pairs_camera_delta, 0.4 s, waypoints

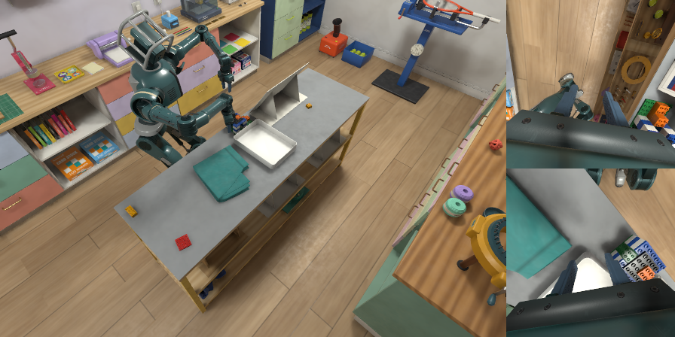R -147 -246 1676, 0 59 81, -26 -78 57, 52. L -180 -548 1929, -1 61 79, 73 55 -41, 48. Base. Camera 2114, 1 -60 -80

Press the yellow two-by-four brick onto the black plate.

R: position x=-46 y=+97 z=-62 rotation rx=-0.5 ry=+14.7 rz=+20.0 grip=+35 | L: position x=+0 y=+0 z=+0 rotation rx=+0.1 ry=+0.0 rz=+0.0 | base forward=+0 left=+0 turn_left=+0.0
